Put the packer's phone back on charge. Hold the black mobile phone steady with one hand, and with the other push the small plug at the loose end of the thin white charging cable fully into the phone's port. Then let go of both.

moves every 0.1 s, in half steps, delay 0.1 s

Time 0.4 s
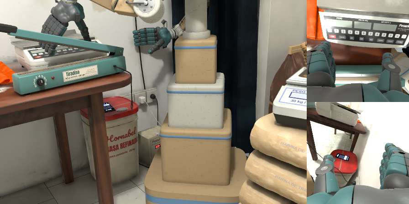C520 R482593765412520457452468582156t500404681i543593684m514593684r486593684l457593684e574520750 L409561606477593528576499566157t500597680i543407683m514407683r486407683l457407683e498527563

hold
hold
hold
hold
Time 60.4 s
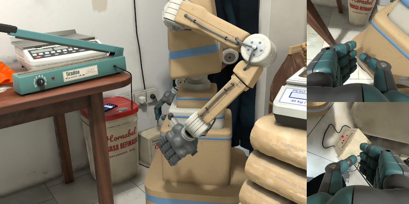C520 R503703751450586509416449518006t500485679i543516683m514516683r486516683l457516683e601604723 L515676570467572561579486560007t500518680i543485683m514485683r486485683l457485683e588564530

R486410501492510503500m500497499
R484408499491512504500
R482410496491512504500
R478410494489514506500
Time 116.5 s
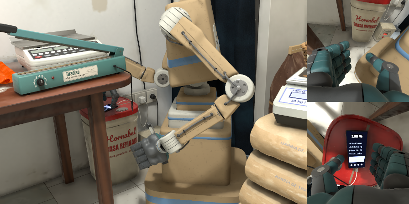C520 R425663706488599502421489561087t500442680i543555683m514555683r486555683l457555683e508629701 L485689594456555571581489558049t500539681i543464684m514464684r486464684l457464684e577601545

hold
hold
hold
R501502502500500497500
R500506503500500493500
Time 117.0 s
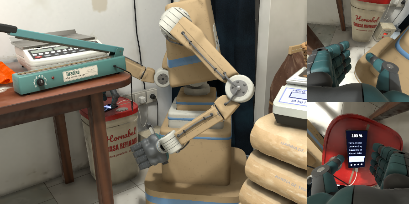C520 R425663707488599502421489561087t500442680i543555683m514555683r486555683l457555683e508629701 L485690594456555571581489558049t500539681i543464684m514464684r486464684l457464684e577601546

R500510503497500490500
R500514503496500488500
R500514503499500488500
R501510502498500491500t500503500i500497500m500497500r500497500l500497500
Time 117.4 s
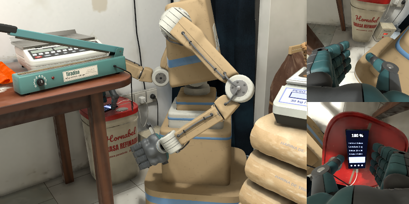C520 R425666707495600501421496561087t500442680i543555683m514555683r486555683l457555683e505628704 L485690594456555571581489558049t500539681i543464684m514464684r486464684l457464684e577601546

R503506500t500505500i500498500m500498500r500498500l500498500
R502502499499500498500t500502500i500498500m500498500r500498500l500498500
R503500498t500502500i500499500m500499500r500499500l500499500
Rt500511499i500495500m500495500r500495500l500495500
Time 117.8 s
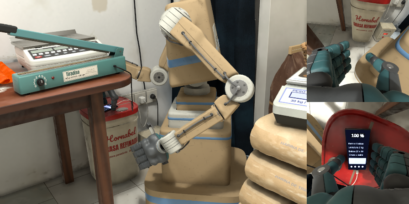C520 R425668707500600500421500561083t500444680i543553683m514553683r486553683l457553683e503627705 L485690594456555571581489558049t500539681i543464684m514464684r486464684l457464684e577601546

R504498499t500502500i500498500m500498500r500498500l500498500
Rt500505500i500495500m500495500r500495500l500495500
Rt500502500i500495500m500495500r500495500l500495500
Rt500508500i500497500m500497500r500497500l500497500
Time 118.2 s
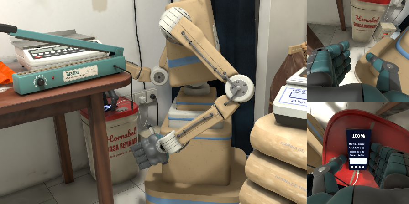C520 R426669707500600500421500561076t500449680i543551684m514551684r486551684l457551684e503627705 L485690594456555571581489558049t500539681i543464684m514464684r486464684l457464684e577601546

Rt500518497i500494499m500494499r500494499l500494499
Rt500525495i500491499m500491499r500491499l500491499
R501496502500496500500t500498500i500499500m500499500r500499500l500499500
R500496503500488500500t500492501
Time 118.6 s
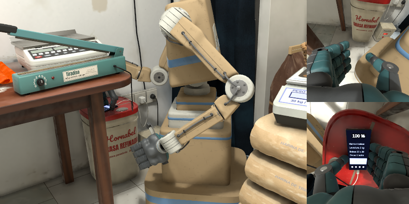C520 R426669707500600500421500561062t500458679i543546683m514546683r486546683l457546683e503627705 L485690594456555571581489558049t500539681i543464684m514464684r486464684l457464684e577601546

R499502506500480500500t500487502
R499502506500474500500t500488501
R499500506500470500500t500491501
R498498507500466500500
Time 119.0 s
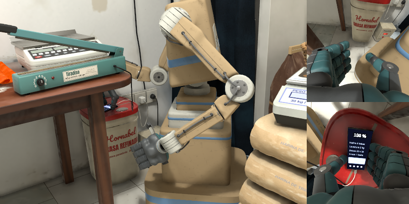C520 R425668708500600500413500550069t500451680i543546683m514546683r486546683l457546683e503627706 L485690594456555571581489558049t500539681i543464684m514464684r486464684l457464684e577601546

R498498507500466500500t500498500
R499498508500466500500t500507500i500499500m500498500r500498500l500498500
R499498508500466500500t500509499
R496498508500464500500
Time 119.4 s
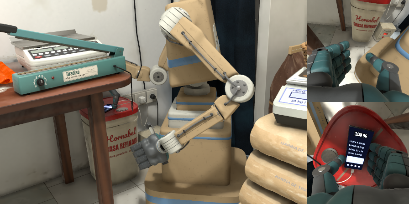C520 R424668709500600500404500527074t500446680i543546683m514546683r486546683l457546683e502627707 L485690594456555571581489558049t500539681i543464684m514464684r486464684l457464684e577601546

R498498507502466499500i500499500
R498500507502466499500i500498500
R498500507500466500500i500497500m500498500r500498500l500498500
R497500510500466500500
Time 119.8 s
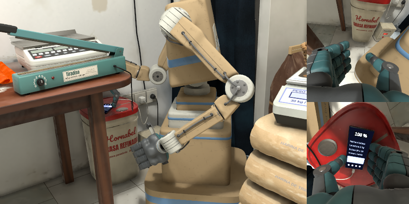C520 R423668710500600500400500501069t500451680i543546683m514546683r486546683l457546683e501626709 L485690594456555571581489558049t500539681i543464684m514464684r486464684l457464684e577601546

R497500510500464500500i500498500
R499500508500464500500m500498500r500498500l500498500
R498500507500468500500
R498500507500470500500t500503500
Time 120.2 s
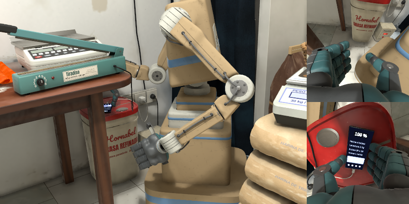C520 R422668712500600500403500475069t500451680i543545683m514545683r486545683l457545683e500626710 L485690594456555571581489558049t500539681i543464684m514464684r486464684l457464684e577601546

R498500507500474500500m500499500r500499500l500499500
R499500506502480499500t500502500i500499500
R501500504503484500500t500501500
R502500503501488502500
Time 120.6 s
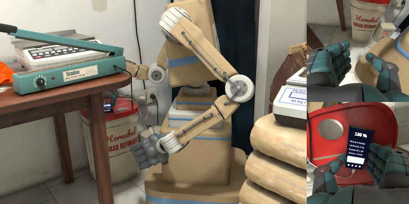C520 R422668713500600500410500457069t500451680i543545683m514545683r486545683l457545683e499625712 L485690594456555571581489558049t500539681i543464684m514464684r486464684l457464684e577601546

R502500503500492500500
hold
Rt500502500
hold
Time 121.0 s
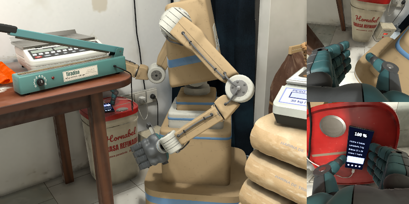C520 R421668713500600500413500451069t500450680i543545683m514545683r486545683l457545683e499625712 L485690594456555571581489558049t500539681i543464684m514464684r486464684l457464684e577601546

Rt500503500
Rt500501500
R501498502t500499500i500501500m500501500r500501500l500501500
R501496502
R503494500t500498500i500502500m500502500r500502500l500502500
R503488500501500504500t500499500i500501500m500501500r500501500l500501500
R503478500500500510500t500498500i500502500m500502500r500502500l500502500
R506464501501500514500t500495500i500506500m500506500r500506500l500506500
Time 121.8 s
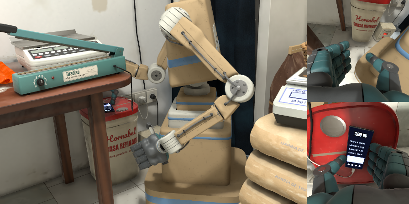C520 R422667713499600500413499451072t500449680i543547683m514547683r486547683l457547683e500625712 L485690594456555571581489558049t500539681i543464684m514464684r486464684l457464684e577601546

R510452500501500522500t500491500i500510500m500510500r500510500l500510500
R517434500502500526500t500495500i500505500m500505500r500505500l500505500
R528416497501500532500t500492500i500507500m500507500r500507500l500507500
R532410496502500533500i500505500m500505500r500505500l500505500
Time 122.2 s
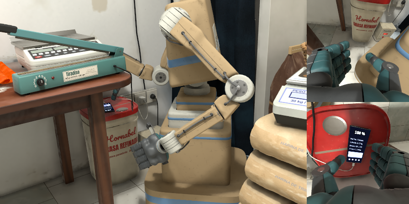C520 R423657713484599501414486451084t500444680i543554683m514554683r486554683l457554683e507629710 L485690594456555571581489558049t500539681i543464684m514464684r486464684l457464684e577601546

R535416496503500530500
R530426497502500526500
R524440499501500522500
R517454500502500516500
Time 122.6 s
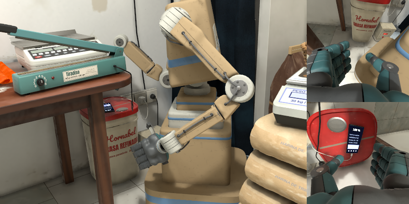C520 R430639712461592503419467451093t500439680i543558683m514558683r486558683l457558683e516632705 L485690594456555571581489558049t500539681i543464684m514464684r486464684l457464684e577601546

R513466500501500512500
R508478501500500507500
hold
hold
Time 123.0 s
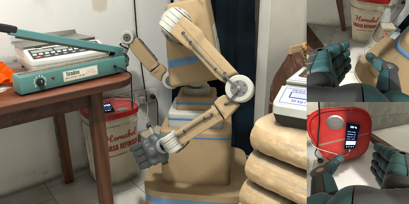C520 R433631712452588504423460451094t500439680i543558683m514558683r486558683l457558683e519633702 L485690594456555571581489558049t500539681i543464684m514464684r486464684l457464684e577601546

hold
hold
hold
hold
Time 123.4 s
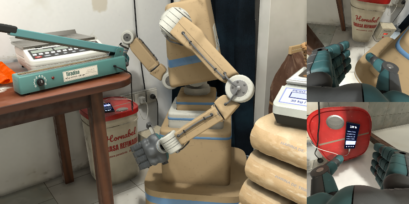C520 R432631712452588504423460451094t500439680i543558683m514558683r486558683l457558683e519633702 L485690594456555571581489558049t500539681i543464684m514464684r486464684l457464684e577601546

hold
hold
hold
hold
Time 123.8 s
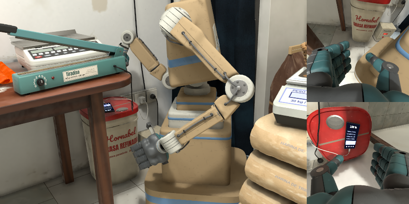C520 R432631712452588504423460451094t500439680i543558683m514558683r486558683l457558683e519633702 L485690594456555571581489558049t500539681i543464684m514464684r486464684l457464684e577601546

hold
hold
hold
hold
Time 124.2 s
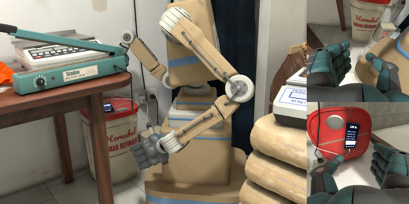C520 R432631712452588504423460451094t500439680i543558683m514558683r486558683l457558683e519632702 L485690594456555571581489558049t500539681i543464684m514464684r486464684l457464684e577601546

done
